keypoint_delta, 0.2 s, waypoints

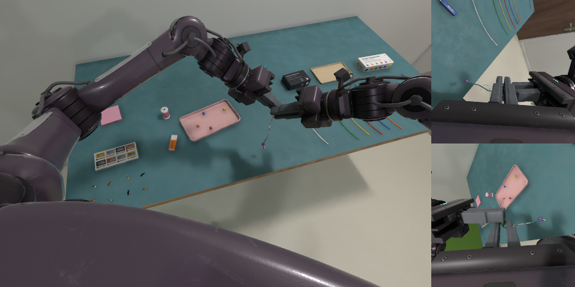R 163 452 365, -69 63 36, 66 75 -5, 12. L 159 448 389, 77 63 -11, 56 -75 -35, 3. Camera 1475, 0 86 51, 100 0 0

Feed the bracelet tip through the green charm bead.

R496502489504504501498497501 L500500500497503502502496499
